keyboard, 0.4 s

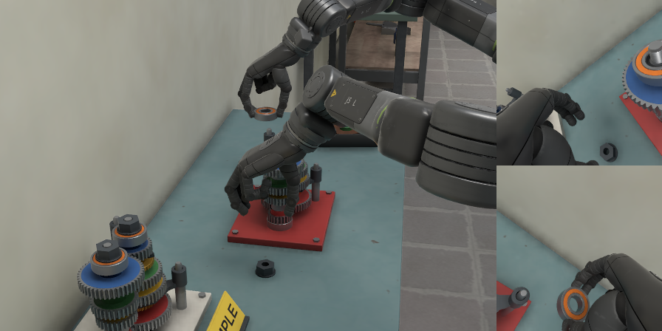R 26 449 1244, 0 100 0, -97 0 22, 38, tips 15 20 124, 24 73 126, 7 73 125, -10 41 57, -22 41 52. L 18 497 926, 0 100 0, 97 0 -23, 56, tips 15 -11 124, 23 -82 125, 6 -82 125, -10 -41 65, -21 -40 59. Base. Camera 1435, -1 42 91, 100 2 0

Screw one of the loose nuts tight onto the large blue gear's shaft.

R> d21 r30 s80 x15 ring -1 1 -1 little 0 1 -1 L> a2 f43 s7 little 0 1 1
